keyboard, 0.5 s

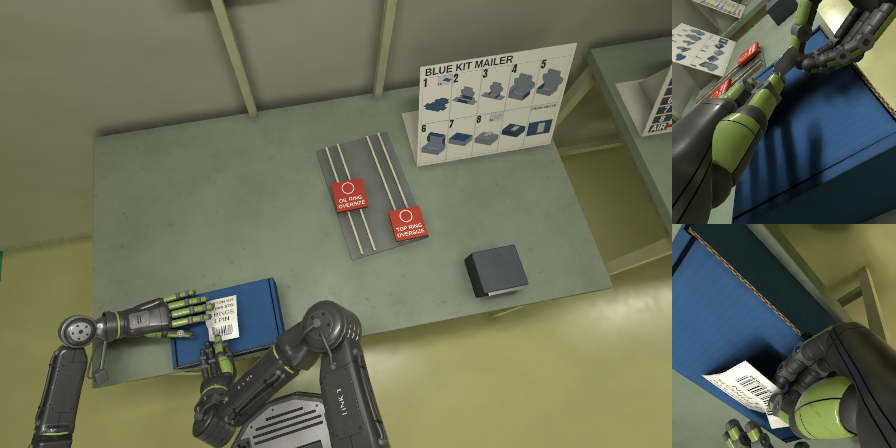R -278 1021 76, -34 18 92, 6 98 -17, 0, tips 16 47 123, 21 62 124, 4 54 125, -13 55 122, -28 57 109. L -390 1067 116, 27 96 9, -92 28 -27, 29, tips 56 -104 74, 26 -143 97, 4 -153 102, -17 -145 98, -40 -123 85. Base. Camera 1945, 0 94 34, 100 0 0

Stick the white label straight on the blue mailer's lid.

R> f4 L> d17 f20 w9 e2 x1
